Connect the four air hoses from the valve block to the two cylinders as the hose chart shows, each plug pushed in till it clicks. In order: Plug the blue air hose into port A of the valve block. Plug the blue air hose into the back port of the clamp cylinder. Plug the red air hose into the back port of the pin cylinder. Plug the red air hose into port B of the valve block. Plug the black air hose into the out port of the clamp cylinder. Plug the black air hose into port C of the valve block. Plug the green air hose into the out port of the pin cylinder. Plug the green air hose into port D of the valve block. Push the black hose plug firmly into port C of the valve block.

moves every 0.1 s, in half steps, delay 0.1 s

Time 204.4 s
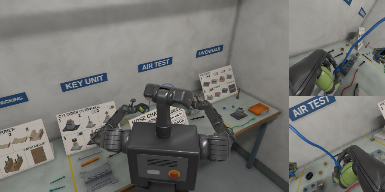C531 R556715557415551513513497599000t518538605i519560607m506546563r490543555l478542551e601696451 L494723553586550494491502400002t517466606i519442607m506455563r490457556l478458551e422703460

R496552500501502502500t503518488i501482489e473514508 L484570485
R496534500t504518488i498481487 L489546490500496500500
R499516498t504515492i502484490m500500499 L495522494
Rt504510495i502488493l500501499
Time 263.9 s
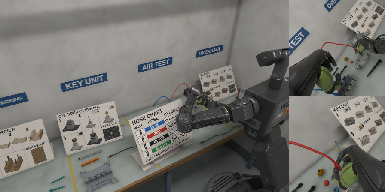C531 R597735607429550549554494584001t518535606i520557607m506545562r490543555l478542551e693720553 L574696559494597525489525404012t517472606i517433608m506457574r490460566l479461560e545666454

L508488494491514504500
hold
L502498499500500500500
hold
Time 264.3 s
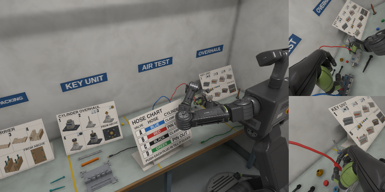C531 R597736607430550551556495583001t518535606i520557607m506545562r490543555l478542551e692720552 L576694557494598519477517404012t517472606i517433608m506457574r490460566l479461560e545664457

hold
hold
hold
R504498501 L504498501
L506498502
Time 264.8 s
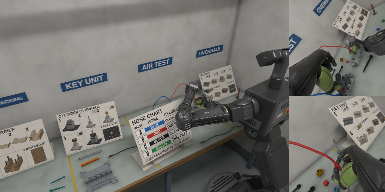C531 R597736607430550551556494583001t518535606i520557607m506545562r490543555l478542551e692720552 L576694557494598519477517404012t517472606i517433608m506457574r490460566l479461560e545664456

hold
hold
hold
R489502485e484496498 L502498499
R475506471499502502500e469490498
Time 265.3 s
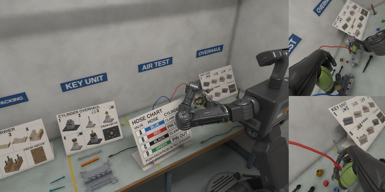C531 R597736607430550551556494583001t518535606i520557607m506545562r490543555l478542551e692720552 L576694558494598519477517404012t517472606i517433608m506457574r490460566l479461560e545664456

R464506462e461486498
R464508462e461482500
R474512475e469484500
R484514490e479486503
